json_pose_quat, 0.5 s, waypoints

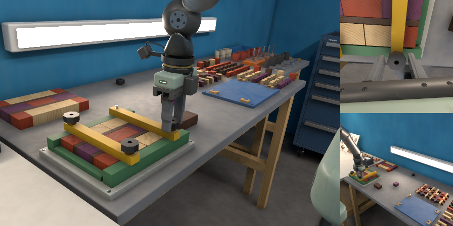R 439 195 83, 0 0 -100, 15 -99 0, 44. Base. Camera 100 683 351, 54 -75 -38, -79 -60 7
{"arm": {"position": [0.439, 0.195, 0.083], "rotation": [0.002, -0.997, -0.073, -0.002], "gripper": 0.044}, "base": [0.000, 0.000, 0.000]}

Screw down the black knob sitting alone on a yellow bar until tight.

{"arm": {"position": [0.439, 0.194, 0.084], "rotation": [-0.001, -0.788, -0.616, 0.000]}}
